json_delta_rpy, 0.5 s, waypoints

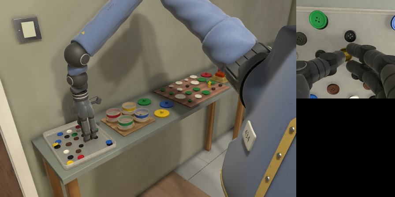R 628 -485 29, 0 0 -100, -55 84 0, 0, tips 0 -12 177, 15 10 179, -15 12 178. Base. Camera 387 376 612, -2 -90 -44, -100 4 -3

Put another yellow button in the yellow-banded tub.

{"arm": {"position": {"x": -2.2, "y": -4.4, "z": 32.3}, "rotation": {"roll": 0.1, "pitch": 0.0, "yaw": 0.0}, "thumb": {"thumb_x": 0.0, "thumb_y": 7.9, "thumb_z": -3.1}, "index": {"index_x": 0.0, "index_y": -7.2, "index_z": -2.7}, "middle": {"middle_x": 0.0, "middle_y": -6.2, "middle_z": -2.5}}}
